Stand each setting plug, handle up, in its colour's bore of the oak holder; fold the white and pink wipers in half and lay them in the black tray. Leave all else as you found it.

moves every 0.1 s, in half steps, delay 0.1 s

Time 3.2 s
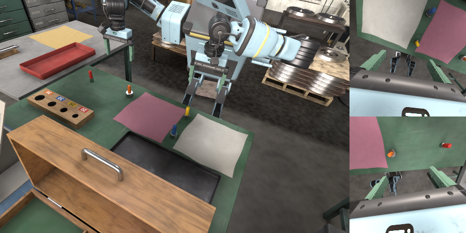C542 R446614472499600500405500532110e436555548 L542608421501600500405501532110e617566422

hold
R500494500 L500494500e496506498
R500482500e504480502 L500482500e494516494
R500466500e506464503 L501466502e490514494
R501454502498500501500e506456503 L501454502e487506498
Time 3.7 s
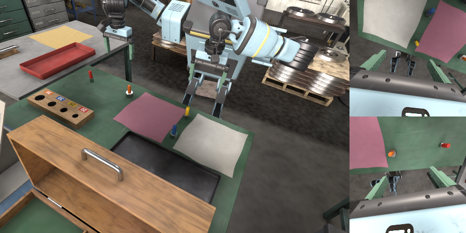C542 R446611472499600500405500532110e436553548 L542605422501600500405501532110e616567421

R501450502e506450503 L500450500498500501500e487496501
R500452500e507450500 L500454500e489488502
R499460498e506454499 L500460500e490484503
R499462498e504458500 L499462498e490484503
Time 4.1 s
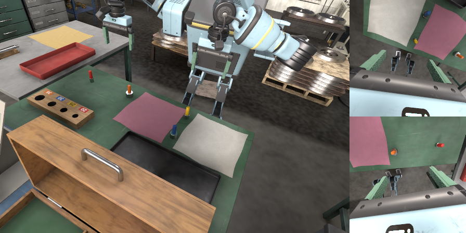C542 R446600472499600499405499532110e438542549 L542594422500600499405500532110e614566421

R500462500e504458500 L499462498e490482503
R500462500e504458500 L500462500e490482503
R500464500e503460498 L500464500e489486504
R500472500e501462497 L500474500502500499500e493484504
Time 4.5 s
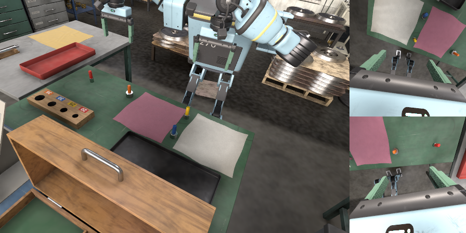C542 R446592472499600499405499532110e439533549 L542585422500600499405501533110e611563422

R500486500502500499500e501472497 L499488498e499486503
hold
L500502500
hold
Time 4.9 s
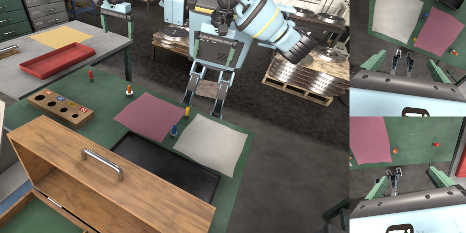C542 R446589472499600500405499532110e439527548 L542583421501600500405501532110e611560423

R500498500
hold
hold
R497500502500502500500
R491500508499506498500
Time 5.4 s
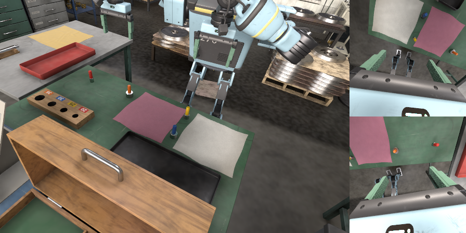C542 R446589472499600500405499532110e439527548 L542583421501600500405501533110e611560423

R484502512496508498500
R480504517496512498500
R475506521495514496500
R472510523494516494500e491526536
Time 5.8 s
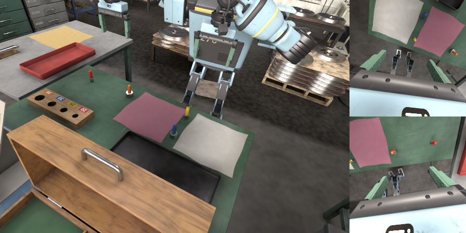C542 R442590475501600498408502540110e437530552 L542583422501600500405501533110e611560423

R473516525496518493500
R476520526496520493500
R477526525494520490500
R481532523493520488500
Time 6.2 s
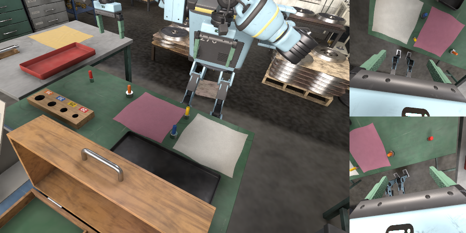C542 R437594480506600493415509552110e435538561 L542583421501600500405501533110e611560423

R489536516495520487500e488562530
R498542508496518486500e489564520
R507546500495514484500e487576510
R514548492497512483500e487580498
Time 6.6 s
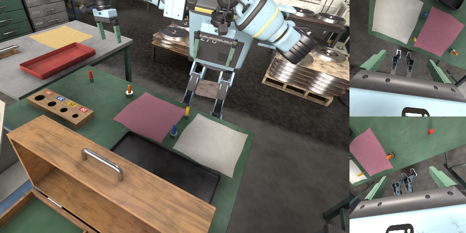C542 R435602483516598487425521563110e432553567 L542583422501600500405501533110e611560423

R522548482498508485500e488578488
R528550477499504487500e492576479 Le499500498
R529548474499498491500e494568474
R529544471502494496500e495560464
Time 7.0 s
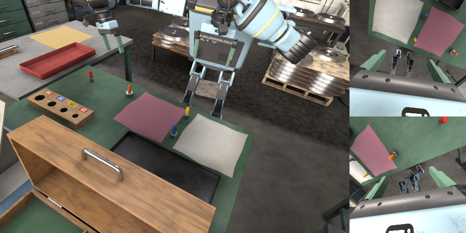C542 R440613479526595484431530566110e429570565 L542582421501600500405501533110e611560423

R528546472505490501500e496550454
R524538470506488506500e497538455
R527534470505486509500e498532450
R527528468506486510500e499524447
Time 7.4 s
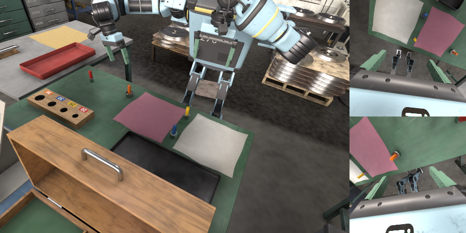C542 R446623473525596490425526561110e428582556 L542583421501600500405501533110e611560423

R527524468504484511500e501518446
R526518466504484514500e501510446
R523514468504486514500e502506448
R521508469504486514500e503500450
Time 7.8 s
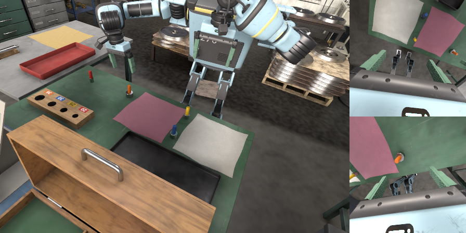C542 R452627465517599496416516553110e428586544 L542583421501600500405501533110e611561423

R519504473504488514500e504500456
R515502475503488512500e505498460
R511502480502490511500e504496467
R509500483500492512500e504496472
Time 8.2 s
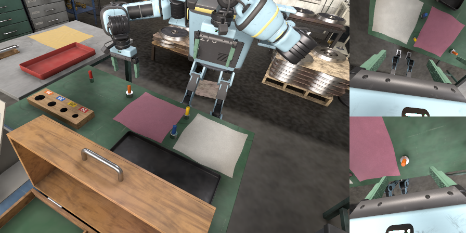C542 R456628459507600500411506544110e429586533 L542583421501600500405501533110e611560423

R508498486501494509500e503494477
R506498490501494506500e502492483
R503498494500496504500
hold
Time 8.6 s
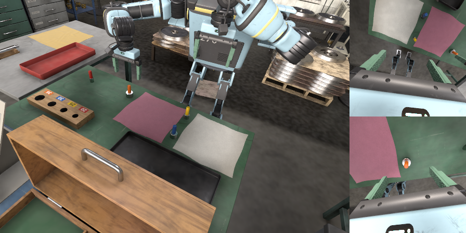C542 R458628456500600500408500540110e430585528 L542583421501600500405501533110e611560423

hold
R500502500500500500475
R502516499
R502530499500500500460
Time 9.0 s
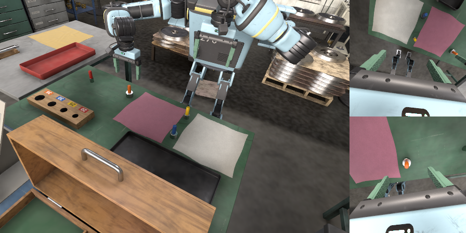C542 R458628456500600500408500540095e430585528 L542583422501600500405501533110e611560423

R502534499500500500472
R502536499500500500471
R504548500
R503556498
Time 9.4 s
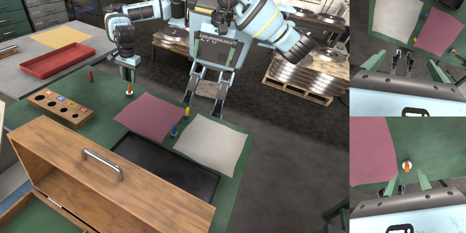C542 R458637456500600500408500540044e430587528 L542583422501600500405501533110e611560423

R502556499
R498548501498502501500
R498528501
R500510500
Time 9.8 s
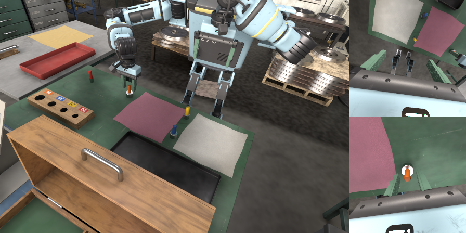C542 R459648456500600500409500540044e431592528 L542583421501600500405501533110e611560423

hold
hold
R500498500500500500460
R500498500500500500460
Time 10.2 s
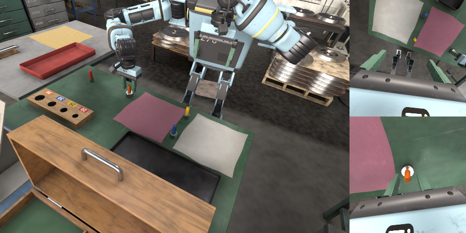C542 R459648456500600500409500541043e432592529 L542583421501600500405501533110e611560423

R500498500500500500463
hold
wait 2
R500496500
R500472500
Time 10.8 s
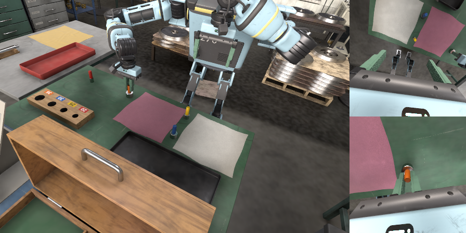C542 R459648456500600500409500541015e431592529 L542583421501600500405501533110e611560423

R498444501
R496416505500498500500e491464501
R487404513502496499500
R461422532501494497500
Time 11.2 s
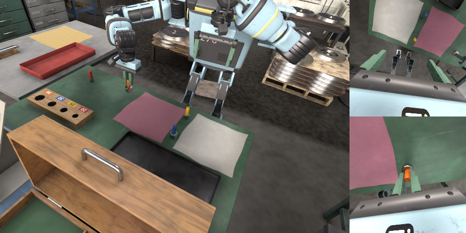C542 R458637457500600500408500540015e430588529 L542583421501600500405501533110e611561423

R440452552499490498500
R442478551500490500500
R456492540500492500500
R476498519
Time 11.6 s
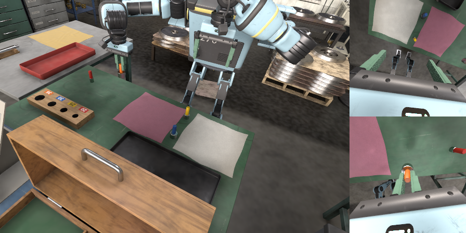C542 R447625466501600500406501534015e428581540 L541583422501600500405501533110e611561423

hold
hold
hold
B501500500
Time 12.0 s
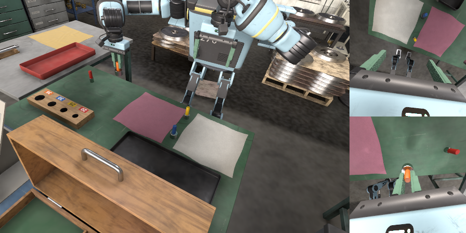C542 R444625468500600500405500533015e427580543 L542583421501600500405501533110e611561423

B508500496
R500500500 B521500490
B535501483
B547501478
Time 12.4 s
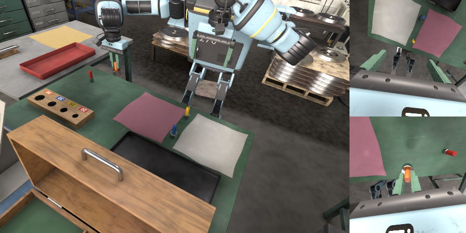C542 R441625466500600499406500535015e426580541 L538582417500600499406501535110e608560419

B555500474
B558500472
B556500473
B551500476
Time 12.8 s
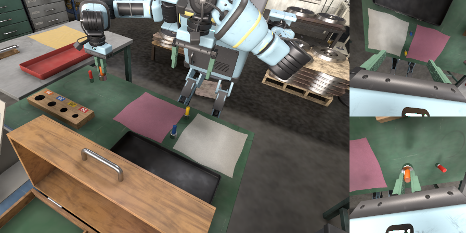C542 R427625453500600500409500542015e419580531 L519583397501600500409501542110e590560395

B542500480
B529500485
B514500493
hold
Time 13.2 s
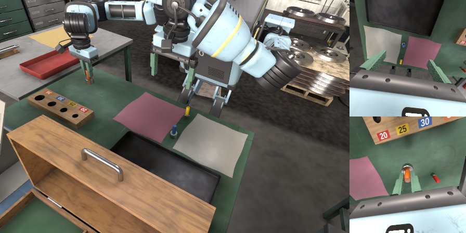C542 R416626445501600500412500547015e412580523 L505583384501600500412501547110e574560376

hold
hold
hold
hold
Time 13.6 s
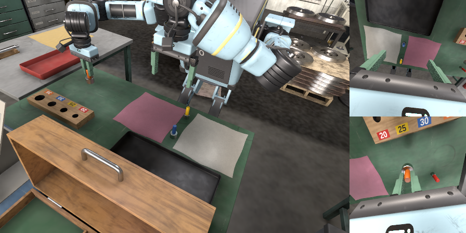C542 R417625446500600500412500547015e412580523 L506583385501600500412501547110e574560376

hold
hold
R480498493 L525508495500508500496e529490490
R455498482 L551516488500516500488e567482479
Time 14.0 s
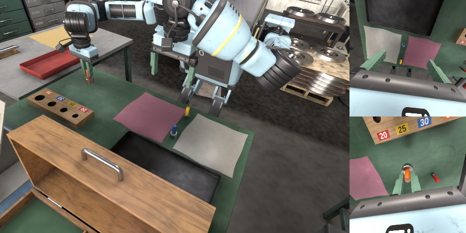C542 R416625446500600500412500547015e412580523 L506583385501600500412501548110e574561376

R434498474 L578522482500520500500e594478475
R417498470 L593530480500526500493e612476481
R408496466 L599530479500530500500e618474488
R408500466 L601532478502528499492e613496494
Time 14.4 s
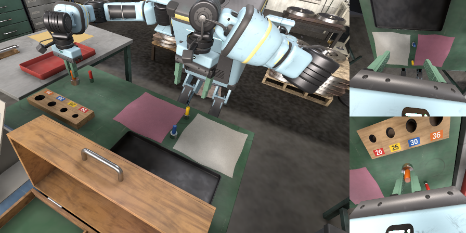C542 R400625440501600500412501547015e411581517 L524589381500600499422501563091e593556371

R406496467 L601530478500528500500
R408498466 L601532478500530500493
R411498467497500502500 L596528478500528500500
R414498467 L592528479502526499492
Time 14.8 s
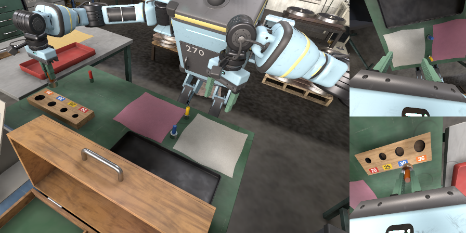C542 R380626433501600500412501547015e412581504 L546596376500600499438500578076e618558371

R427512474499500503500 L595530479500526500500
R445534477 L598532477500528500493
R469544486 L601530478499530498500e595514544
R488540495 L601530478499530498493
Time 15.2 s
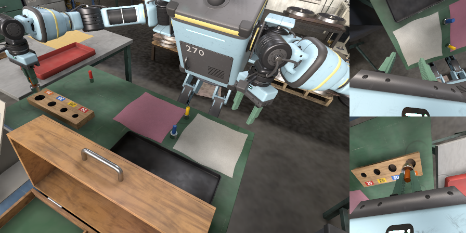C542 R366631428501600500412501547015e415580488 L568602372499600500456500590061e640565377

R496528500 L599530479500528500500
R500514500 L597532480500528500496
R501504497 L582526482499524498500
L559518486499518498500
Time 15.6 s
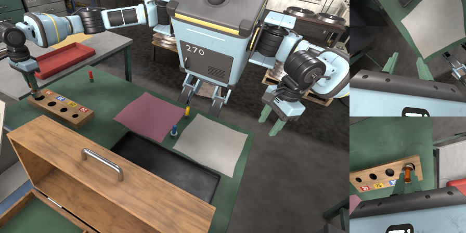C542 R365636428500600500412500547015e416582486 L589609367500600500476500597050e659568389

L531508493500510500500
R500498500 L511502498
hold
hold
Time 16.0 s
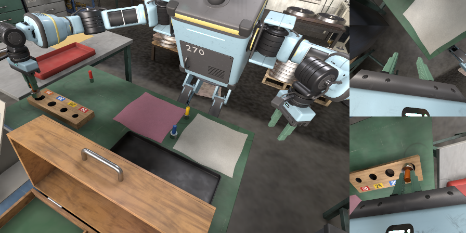C542 R365636427500600500412500547015e416582485 L595611366500600500482500598050e666569395

R501498502
R500502504
R501506509
R501506509
R501508509
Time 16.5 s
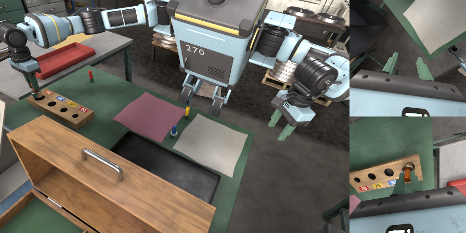C542 R365637429500600500412500547015e416582487 L595611366500600500482500598050e665569395

R501508506
R501508506
R500508504
R499510503
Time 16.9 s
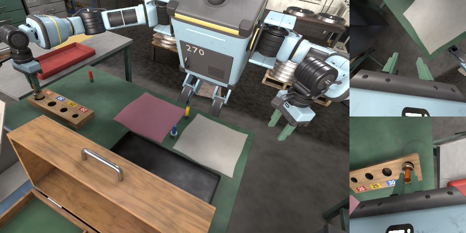C542 R365639430500600500412500547015e415584489 L595611366500600500482500598050e665569395

R500510500
R499510498
R500508500
R500508500
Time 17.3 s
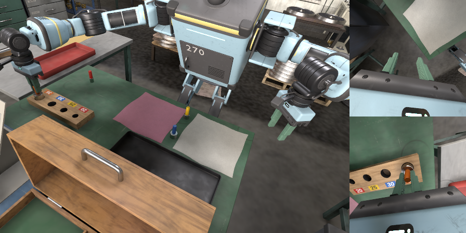C542 R365642430500600500412500547015e415585489 L595611366500600500482500598050e665569395

R500512500
R500514500
R501514502
R501514502
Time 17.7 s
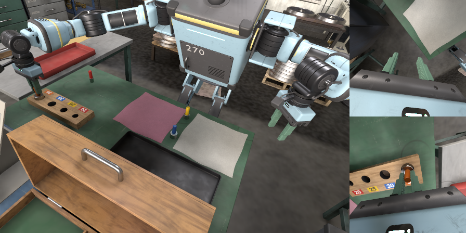C542 R365644430500600500412500547015e416585488 L595611366500600500482500598050e665569395

R500514500
R500514500
R501514502
R501514502
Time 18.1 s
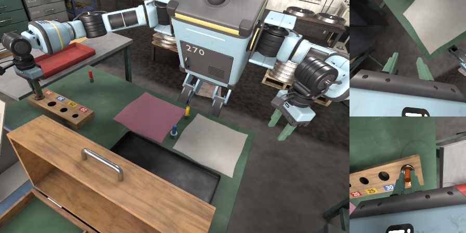C542 R365646430500600500412500547015e416586488 L595611366500600500482500598050e665569395

hold
R500500500
hold
hold
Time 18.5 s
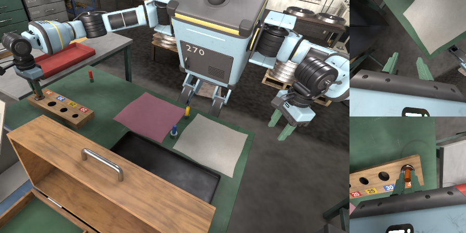C542 R365646430500600500412500547015e416587488 L595611366500600500482500598050e665569395

hold
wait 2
R501502502500500500521
hold
hold
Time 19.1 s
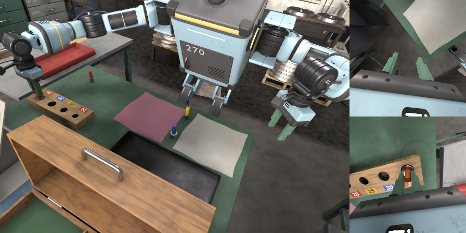C542 R365646430500600500412500547025e416587488 L595611366500600500482500598050e665569395

hold
R500490500
R500468500
R504444502
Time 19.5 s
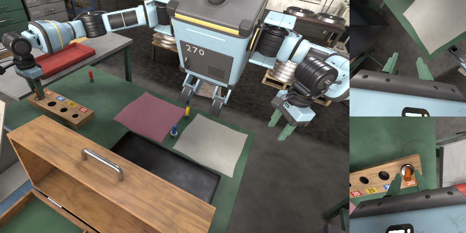C542 R365644430500600500412500547036e416586488 L595611366500600500482500598050e665569395

R509426511
R520426526
R539456547
R552486565501500497503
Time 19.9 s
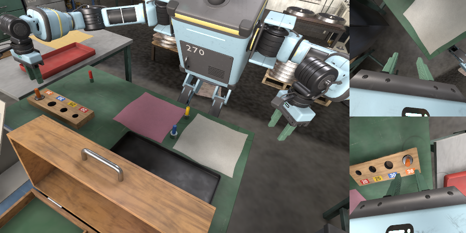C542 R368629434499600500412500547036e413582495 L595611366500600500482500598050e665569395

R560500574
R563502576e499482612
R566502577e505474608
R567502579502502499503
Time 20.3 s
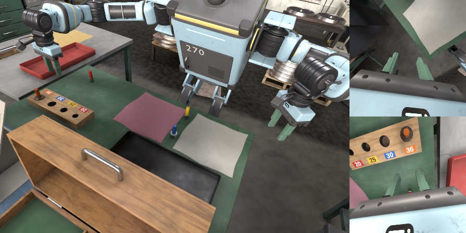C542 R381629450500600500412500547039e412581518 L595611366500600500482500598050e665569395

R565504580
R564504578
R566502577
R563504576
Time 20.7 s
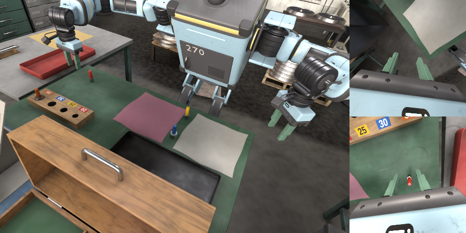C542 R396629467499600500412499547042e415573540 L595611366500600500482500598050e665569395

R550514561
R536526542
R519528521
R504520507
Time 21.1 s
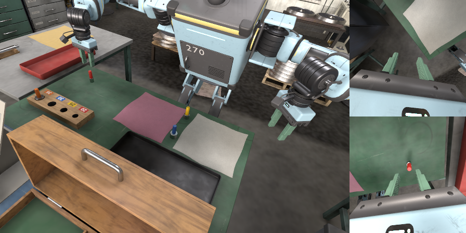C542 R406632479500600500412500547042e422563553 L595611366500600500482500598050e665569395

R500512500
hold
hold
hold
R496516505
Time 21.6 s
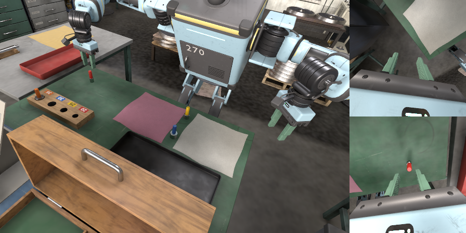C542 R406634479500600500412500547042e422563554 L595611366500600500482500598050e665569395

R492532507
R494544506
R497550502
R498546501
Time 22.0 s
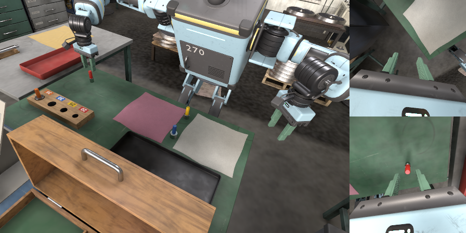C542 R405641481500600500412500547042e421563553 L595611366500600500482500598050e665569395

R500534500
R500518500
hold
hold
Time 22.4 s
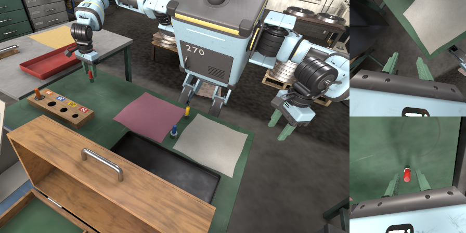C542 R405648481500600500412500547042e420565551 L595611366500600500482500598050e665569395

hold
R500500500500500500460
R500500500500500500460
R500500500500500500460
hold
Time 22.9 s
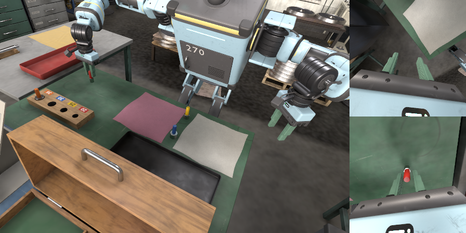C542 R405648481500600500412500547020e420565551 L595611366500600500482500598050e665569395

hold
hold
R500486500
R500462500
R502438492
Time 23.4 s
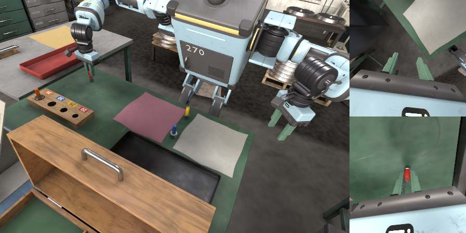C542 R405647481500600500412500547015e421565552 L595611366500600500482500598050e665569395

R504418479
R506424455
R507454424
R508480403
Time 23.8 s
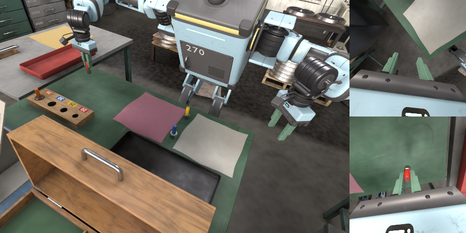C542 R405631476500600500412500547015e420565551 L595611366500600500482500598050e665569395

R508494395e467562404
R510498394
R510498394498498501500
R509500397
